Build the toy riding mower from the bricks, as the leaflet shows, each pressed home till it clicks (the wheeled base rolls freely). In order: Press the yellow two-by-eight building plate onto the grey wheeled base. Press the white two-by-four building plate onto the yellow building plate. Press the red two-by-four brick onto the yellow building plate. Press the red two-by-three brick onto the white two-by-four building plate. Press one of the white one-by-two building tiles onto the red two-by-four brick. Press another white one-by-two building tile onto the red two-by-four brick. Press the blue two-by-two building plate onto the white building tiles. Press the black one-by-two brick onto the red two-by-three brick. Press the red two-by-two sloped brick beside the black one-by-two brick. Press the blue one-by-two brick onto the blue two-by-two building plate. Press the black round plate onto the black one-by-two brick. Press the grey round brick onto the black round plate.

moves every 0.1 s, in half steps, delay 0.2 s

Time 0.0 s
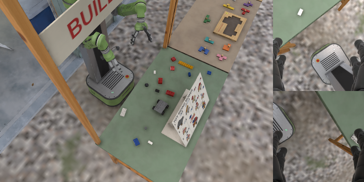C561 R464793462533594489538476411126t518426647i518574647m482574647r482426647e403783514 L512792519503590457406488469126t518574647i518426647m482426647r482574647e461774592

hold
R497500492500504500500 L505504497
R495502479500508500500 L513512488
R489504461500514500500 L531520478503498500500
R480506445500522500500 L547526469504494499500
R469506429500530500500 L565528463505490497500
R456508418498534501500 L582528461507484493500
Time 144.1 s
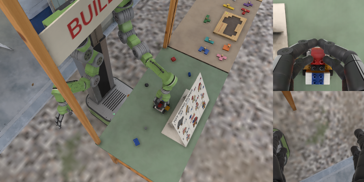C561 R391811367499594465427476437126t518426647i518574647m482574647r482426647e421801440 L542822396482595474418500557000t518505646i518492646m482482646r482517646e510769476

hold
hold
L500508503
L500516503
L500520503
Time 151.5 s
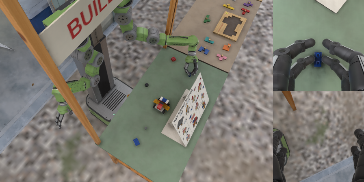C561 R391811367499594465427475437126t518426647i518574647m482574647r482426647e421801440 L611836474504579438400500493011t518514646i518487647m482486646r482514646e532775516

Lt500496500i500505500m500505500r500495500
Lt500496500i500505500m500505500r500495500
Lt500496500i500504500m500505500r500495500
L500502500t500496501i500503500m500501500r500499500
Lt500498499i500506497m500506497r500493497
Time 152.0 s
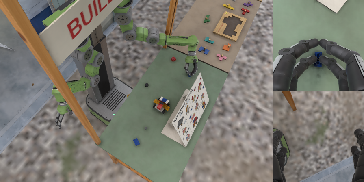C561 R391811367499594465427475437126t518426647i518574647m482574647r482426647e421801440 L611836474504579439400500493000t518508646i518493647m482491647r482509647e532775516

Lt500498498r500493497
L497498500
L498496501i500504498
L498492501
L498488501
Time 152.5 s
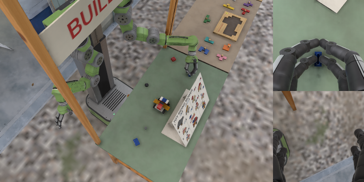C561 R391811367499594465427475437126t518426647i518574647m482574647r482426647e421801440 L611836474504579439400500493000t518508646i518495646m482491647r482509647e532775516

L497484500
L497480500
L497476500
L500478500
L500484500
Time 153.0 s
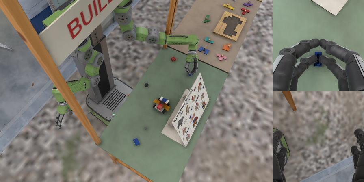C561 R391811367499594465427475437126t518426647i518574647m482574647r482426647e421801440 L611832474504579439400500493000t518508646i518495646m482491647r482509647e532774516

hold
hold
hold
hold
L492488496
L487476489500498500500
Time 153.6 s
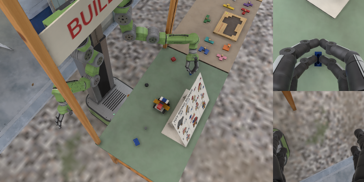C561 R391811367499594465427475437126t518426647i518574647m482574647r482426647e421801440 L611830474504579439400500493000t518508646i518495646m482491647r482509647e532773516

L474468474500490500500
L460468457500482500500
L444468442500476500500
L436470431500472500500
L429474425500468500500
